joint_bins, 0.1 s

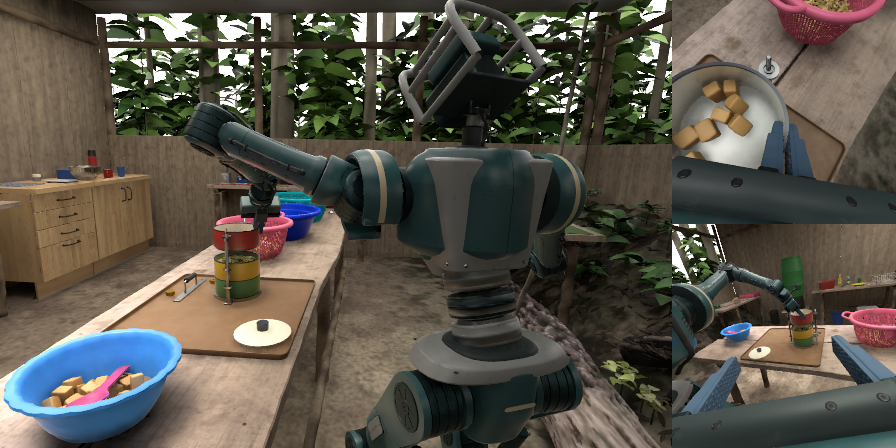R joints 29 34 6 108 -59 87 -47, 411 -180 346, 2 100 -7, 100 -1 8, 110. L joints -30 118 16 112 -102 40 50, 515 390 206, 58 3 -81, 4 -100 -1, 5. Torso joints 350. Base. Camera -646 476 459, 94 -27 -20, -27 -96 2

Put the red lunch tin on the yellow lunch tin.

128 128 128 128 128 128 128 255 122 128 128 128 121 124 134 0 128 128 128 128
